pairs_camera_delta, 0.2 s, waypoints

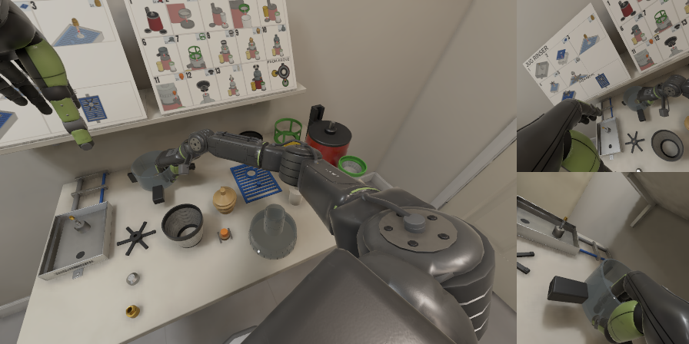R -310 22 732, -24 66 71, -96 -26 -8, 0, tips 16 37 124, 21 53 126, 4 48 124, -12 48 122, -28 52 109. L -241 -70 276, 0 70 72, 64 55 -53, 96, tips 15 12 123, 21 -106 124, 4 -106 125, -13 -107 122, -28 -104 102. Base. Head -40 46. Camera 605, 0 -70 -72

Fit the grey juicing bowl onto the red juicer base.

R: position x=+0 y=-1 z=-1 rotation rx=+0.1 ry=-0.2 rz=+0.1 thumb thumb_x=+1 thumb_y=+23 thumb_z=-10 index index_x=-1 index_y=-14 index_z=-6 middle middle_x=+0 middle_y=-3 middle_z=-2 ring ring_x=+0 ring_y=-4 ring_z=-2 little little_x=+0 little_y=-2 little_z=-1 | L: position x=+0 y=+0 z=+0 rotation rx=+0.1 ry=+0.1 rz=-0.1 | base forward=+0 left=+0 turn_left=+0.0
